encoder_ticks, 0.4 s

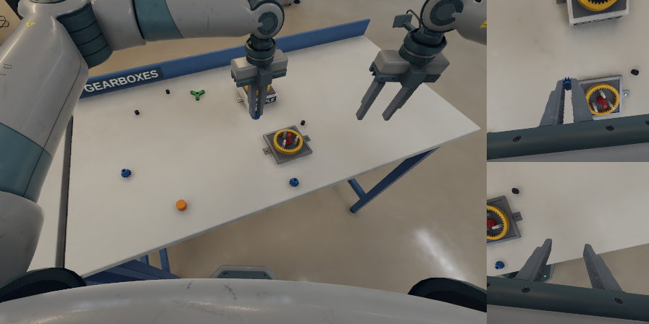R joints 94 58 -90 111 -87 92 -127, 556 -340 138, 0 0 -100, 0 -100 0, 60. L joints 92 12 -93 91 91 -87 100, 600 -26 100, 0 1 -100, 37 -93 -1, 13. Torso joints 733. Base. Camera 126 0 564, 54 1 -84, 2 -100 0
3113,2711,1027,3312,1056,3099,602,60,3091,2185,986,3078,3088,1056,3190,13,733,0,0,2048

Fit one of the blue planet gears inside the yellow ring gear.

3111,2710,1026,3312,1055,3098,603,60,3077,2066,978,3014,3079,1070,3245,0,734,0,0,2048
